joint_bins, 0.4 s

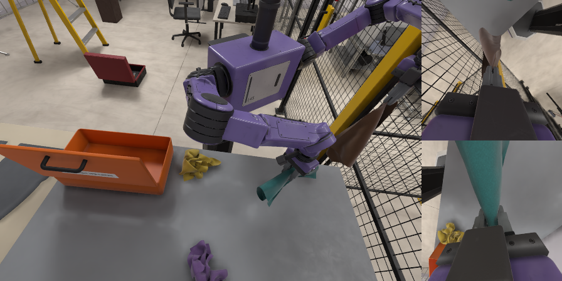R joints 119 30 60 114 -49 -81 8, 421 -76 1041, 0 0 -100, 100 -1 0, 27. L joints 154 46 50 101 -9 -117 -10, 444 233 1282, 0 0 -100, -100 1 0, 2. Torso joints 837. Base. Camera 553 -526 1657, -51 35 -78, 52 86 4

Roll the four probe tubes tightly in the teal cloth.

128 128 128 128 128 128 128 57 128 128 128 128 128 128 128 0 128 129 128 118
